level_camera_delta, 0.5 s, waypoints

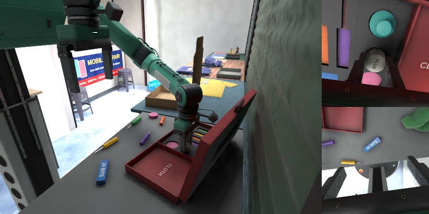R -163 112 421, 0 100 0, -36 0 -93, 110. L 93 413 572, 0 100 1, -61 1 -79, 33. Base. Camera 448, 0 40 92, 100 1 0

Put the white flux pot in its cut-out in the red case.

R500500500500500500500 L499510500500500500495 B500500500
